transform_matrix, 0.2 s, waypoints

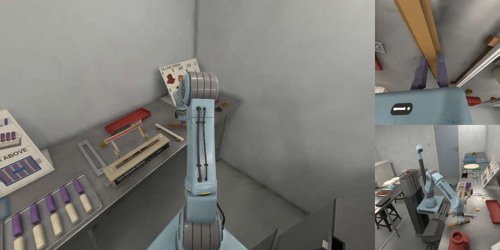R 469 -347 26, 0 -1 -100, -50 86 0, 18. Base. Camera -2 121 551, 53 -58 -62, -74 -68 0
matrix: -0.865 -0.502 -0.002 0.469 -0.502 0.865 -0.006 -0.347 0.005 -0.004 -1.000 0.026; gripper: 0.018
base: 0.000 0.000 0.000

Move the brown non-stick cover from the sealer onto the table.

matrix: -0.865 -0.502 -0.001 0.468 -0.502 0.865 -0.006 -0.346 0.004 -0.004 -1.000 0.018; gripper: 0.000
